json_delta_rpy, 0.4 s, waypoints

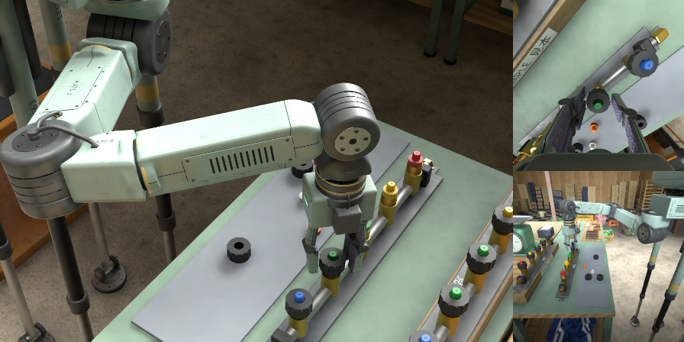R 671 -100 95, 0 0 -100, -68 -73 0, 44. Camera 985 -719 916, -42 59 -69, 82 58 0

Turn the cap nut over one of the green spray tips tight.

{"arm": {"position": {"x": -0.2, "y": 0.6, "z": -0.7}, "rotation": {"roll": 0.1, "pitch": -0.1, "yaw": 46.9}}}
